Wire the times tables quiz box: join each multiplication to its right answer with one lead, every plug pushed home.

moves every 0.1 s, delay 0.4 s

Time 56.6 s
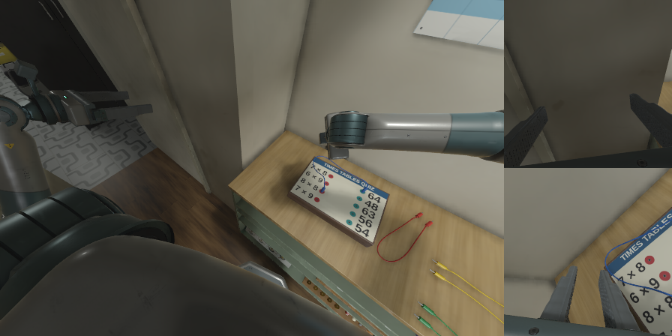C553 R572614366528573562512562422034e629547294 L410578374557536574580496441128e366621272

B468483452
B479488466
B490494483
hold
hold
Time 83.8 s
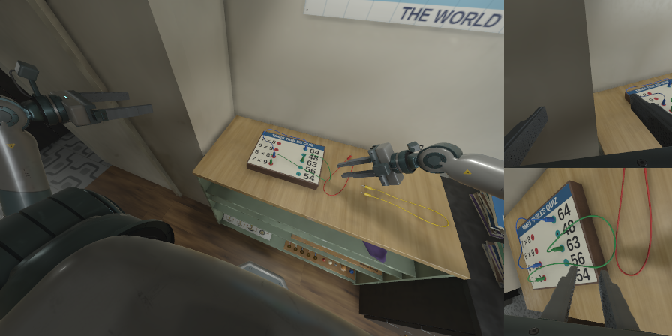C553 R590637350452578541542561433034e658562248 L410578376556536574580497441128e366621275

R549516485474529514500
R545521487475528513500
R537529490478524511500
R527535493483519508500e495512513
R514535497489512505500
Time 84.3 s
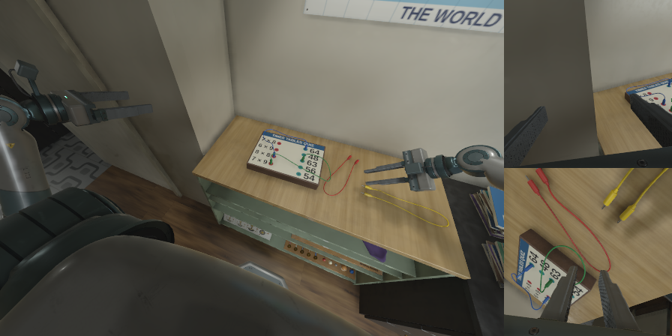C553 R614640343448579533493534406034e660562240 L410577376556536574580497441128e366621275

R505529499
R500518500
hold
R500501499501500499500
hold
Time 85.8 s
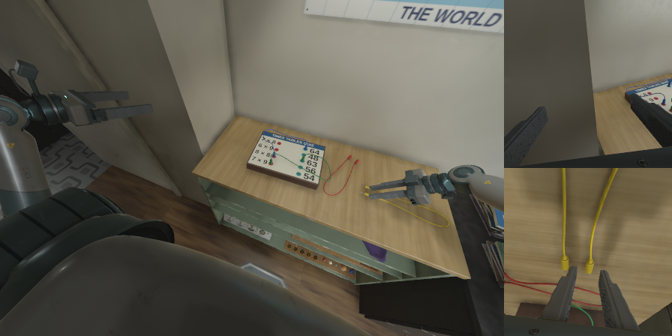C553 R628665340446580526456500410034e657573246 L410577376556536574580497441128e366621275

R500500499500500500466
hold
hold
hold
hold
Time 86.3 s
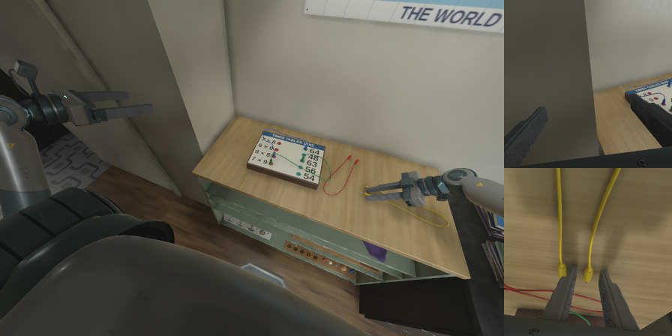C553 R627668340446580526456500410032e656575247 L410577376556536574580497441128e366621275

hold
R499487499
R498474500501500499500
R493458502503498496500
R487450505506496493500e508466491
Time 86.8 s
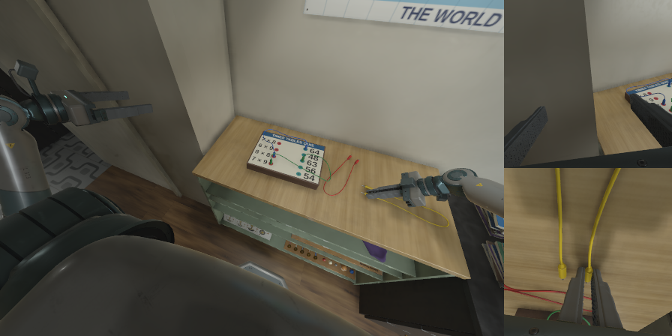C553 R627668340446580526456500410011e656575247 L410577376556536574580497441128e366621275

R476450510511492486500
R468454514515489480500
R462463516517487476500
R460470517517487475500
R461478516515487476500
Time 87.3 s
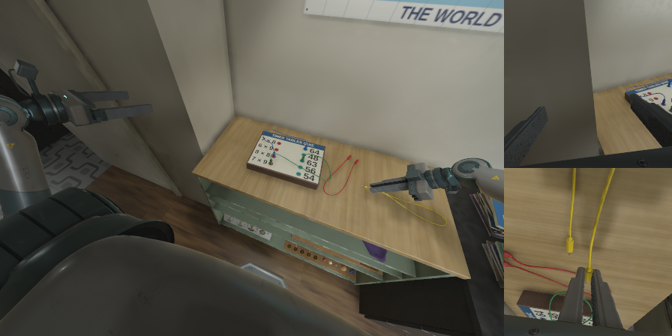C553 R624654342450582529459507409011e658567244 L410577376556536574580497441128e365621275

R462482515513487476500
R461485516512487475500
R458486517511486472500
R454487520511486469500e471488558
R452488521510485466500e459489570
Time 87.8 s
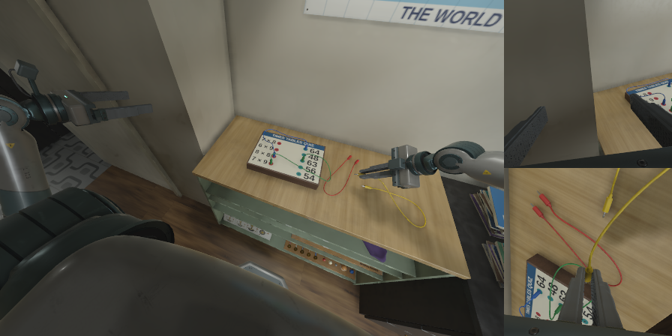C553 R608640349474587542485539409011e659551247 L410577376556536574580497441128e366621275

R450491522508485464500e448488578
R450493521506485463500e436489581
R450496520504486463500e422490582
R451499519501487462500
R452504518499488462500
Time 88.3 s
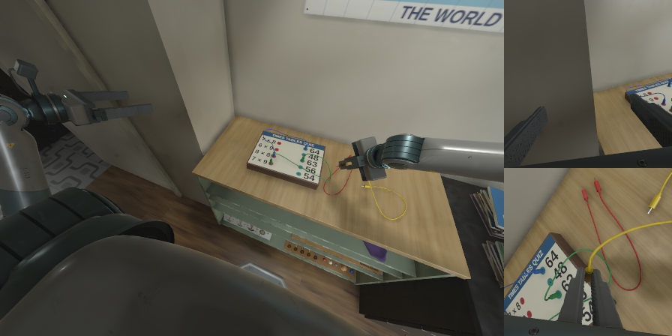C553 R589635357503585553526550417011e649544269 L410577376556536574580497441128e366621275

R455509517497489462500
R461519513496491467500
R468525510496493473500
R480528505497496484500
R490526501
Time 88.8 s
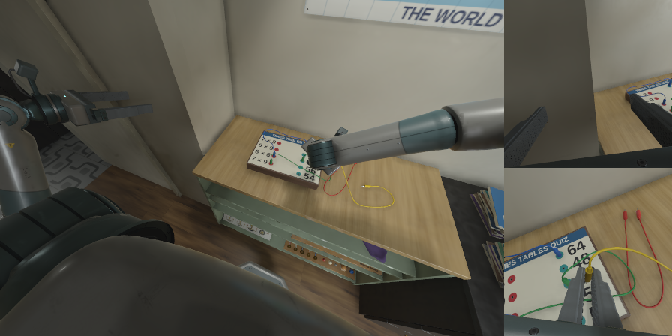C553 R567635366537572559565525429011e615540303 L410577375556536574580497441128e366621275

R497518499
hold
R500502499
hold
hold
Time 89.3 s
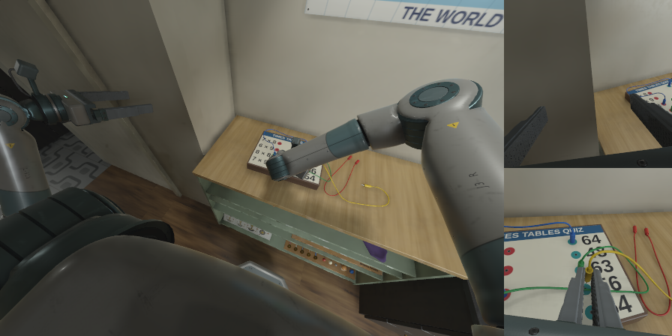C553 R557646370553560559575500434011e585549317 L411577375556536574580497441128e366621275

R498502495500500499500
R496505491
R495507491
R498506495
R500504498
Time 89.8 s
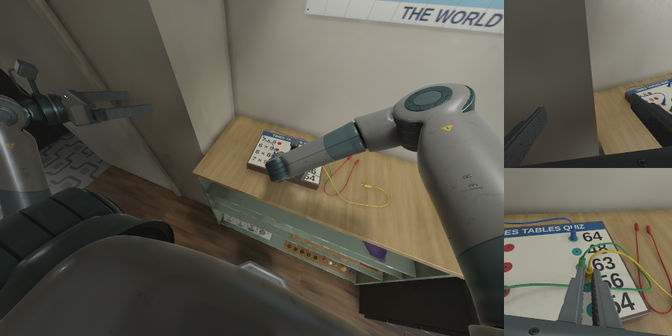C553 R557648370553561560575500434011e584551317 L410577375556536574580497441128e366621275

R502503501
R507501506
R512500512
R514499514
R512499512
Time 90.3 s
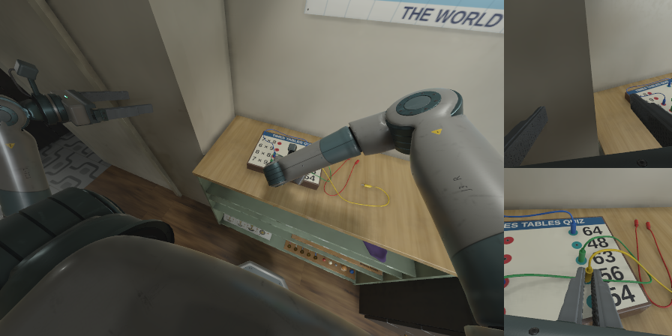C553 R555651368553560559575499434011e582554317 L410577375556536574580497441128e366621275

R508499506
R503499501
R498498496
R494498492501500500500
R492498489
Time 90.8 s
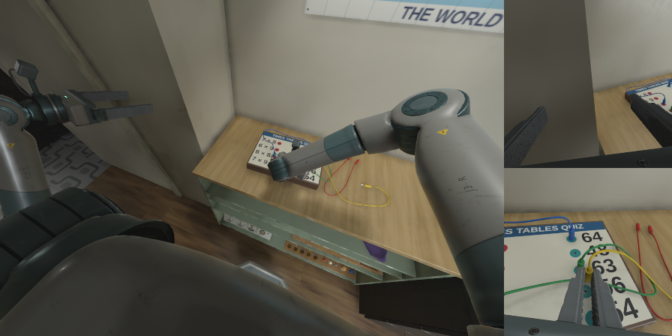C553 R560651373553560559575499434011e585553317 L410577375556536574580497441128e366621275

R492498489
R495498492
R498499496
hold
hold
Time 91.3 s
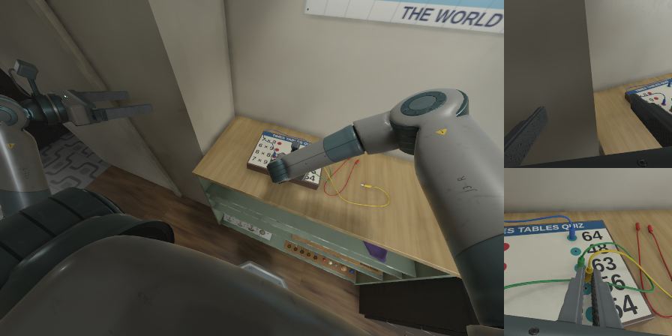C553 R558651371553560560575500434011e584553317 L410577375556536574580497441128e366621275

hold
hold
hold
R501499498
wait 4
R501500499499500500500
R501503499
R500507499
R500509499
R501511499
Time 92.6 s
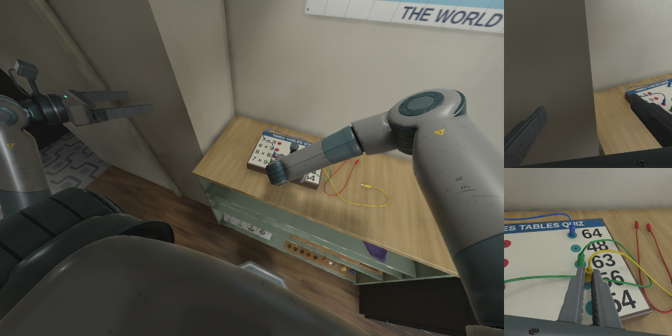C553 R557651370553560560575500434011e584554317 L410577375556536574580497441128e366621275

R501512499
R501512498
R500514498
R500516498
R500516498
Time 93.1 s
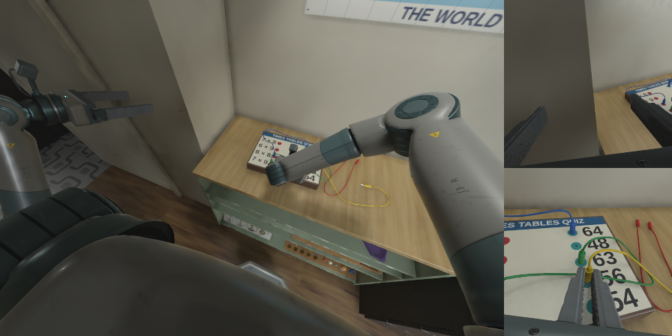C553 R557653370553560560575499434011e583556318 L410577375556536574580497441128e366621275

R501511498
R501505498
R501498498
R501497498
hold
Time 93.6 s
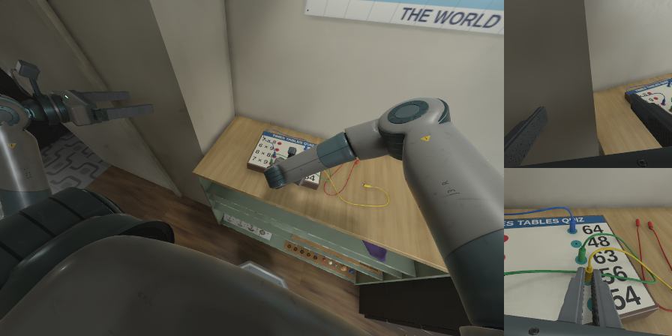C553 R557655371555558561575499433011e582558319 L411577376556536574580497441128e367621276

hold
hold
hold
R500499498
hold
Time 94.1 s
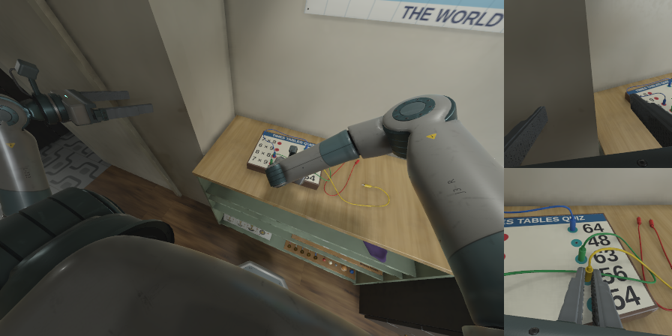C553 R557655370553560559575499434011e583556317 L410577375556536574580497441128e366621275

hold
hold
R500499499
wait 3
R501499499500500500512
hold
hold
R499492496
R496480493
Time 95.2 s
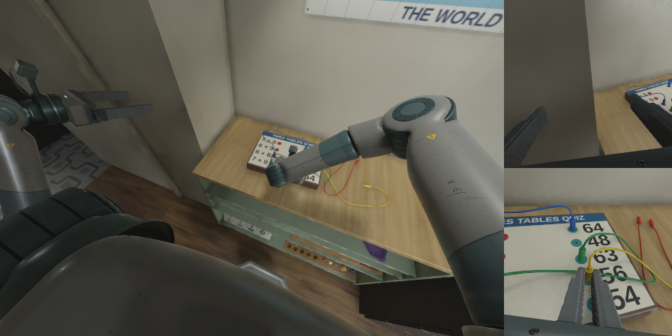C553 R557655370553560559575499434011e583557317 L410577375556536574580497441128e366621275

R498469493501501507500
R503463495501504516511
R519466492501507524500
R538474484501508528500
R553483478500509529500
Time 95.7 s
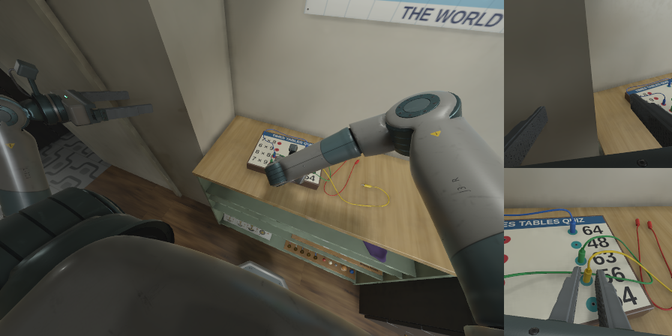C553 R556651369553561559575500434023e583555317 L410577375556536574580497441128e366621275

R559488477499510530500
R560491480497511530500
R560494483495513531500e580496426
R560497486494514531500e566497427
R560498488492515531500
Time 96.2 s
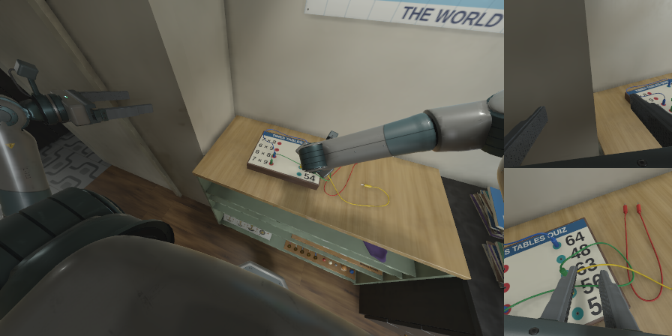C553 R569639363534576555562526426034e611543306 L410577375557536574580497441128e366621275

R558500489491515530500
R555500490490514528500
R553503490490514526500
R551505491489514525500
R550508490487515524500
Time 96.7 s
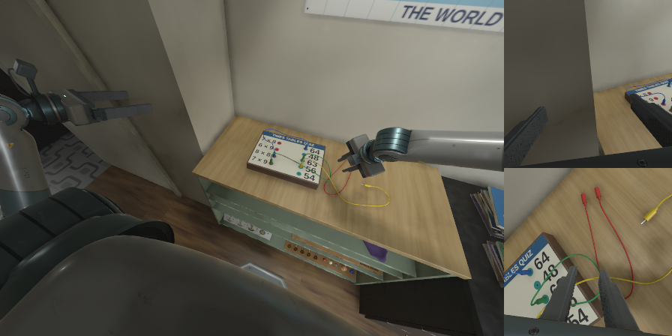C553 R595637357504590543529540413034e644541275 L410577375556536574580497441128e366621275

R549511490484514524500
R546515491484514523500
R540518492484513521500
R531524494486511517500
R521530496489508513500
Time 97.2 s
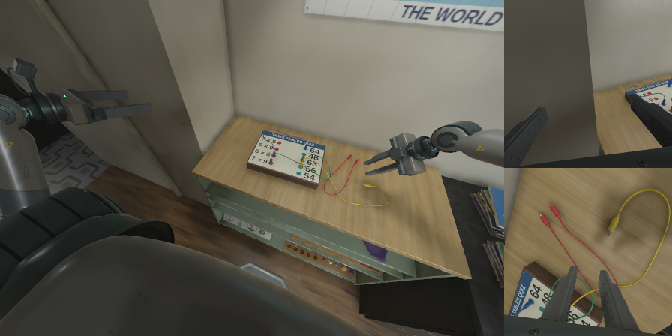C553 R619640353476593529494528404034e655547257 L410577376556536574580497441128e365621276

R512533497493505508500e487525522
R504530499e490521516
R500522500499501500500e493514509
Re496508505
hold
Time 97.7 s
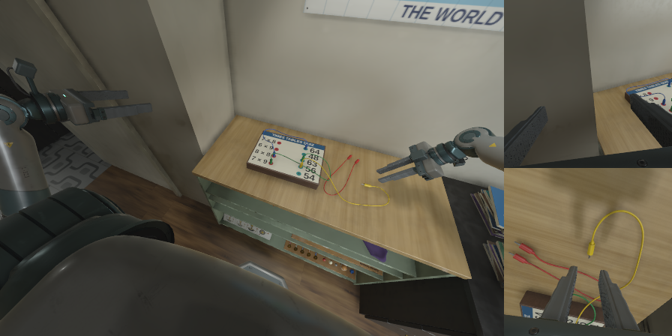C553 R634650351454588515474502404034e653561260 L410577375556536574580497441128e365621275

R500500499
hold
hold
hold
R497507500
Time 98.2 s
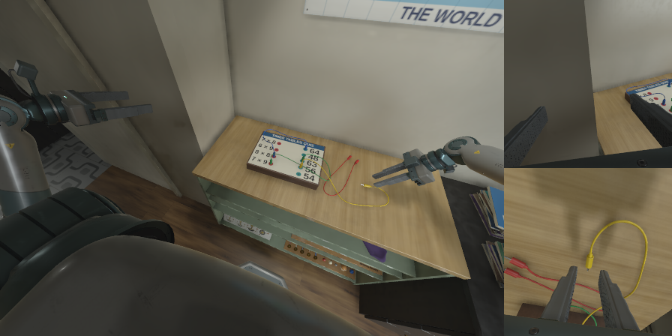C553 R634658351453587514472500404034e650567264 L410577375556536574580497441128e366621275

R495516500
R493523500
R494523500
R497518500
R499512499
hold
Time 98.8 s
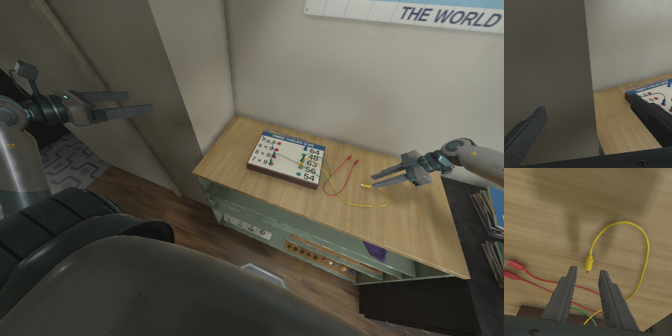C553 R633661351453587514472500404034e650568265 L410578375556536574580497441128e366621275

hold
hold
R500499499500500500466
hold
hold
